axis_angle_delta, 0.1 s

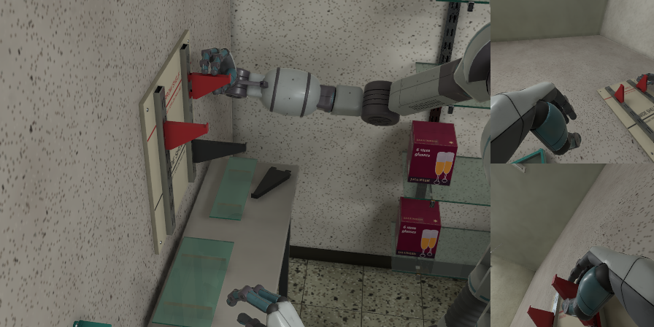R 748 -250 446, 6 100 2, 22 -3 97, 38, tips 22 27 153, 30 82 154, 5 88 154. L 550 417 302, 85 -47 -25, -21 13 -97, 31, tips 22 -32 153, 30 -83 155, 6 -84 154. Base. Camera 383 1303 1256, 15 -81 -56, -98 -18 0

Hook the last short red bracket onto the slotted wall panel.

right position: 0.4 0.0 0.0; rotation: -0.61 -0.29 -0.74 0.1; gripper: 2.3; thumb: 0.2 2.1 -0.4; index: 0.0 -1.2 -0.3; middle: 0.0 -0.8 -0.2
left position: 0.0 0.0 0.0; gripper: 3.1; thumb: 0.0 0.0 0.0; index: 0.0 0.0 0.0; middle: 0.0 0.0 0.0
base: 0.0 0.0 0.0
